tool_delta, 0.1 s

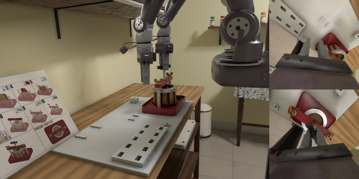R 143 150 1047, 1 100 0, -36 0 93, 21. L 37 172 855, 0 100 1, -13 -1 99, 30. Base. Camera 1222, -1 24 97, 100 5 0

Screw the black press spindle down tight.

R501501498500500488479 L500500500 B500500500
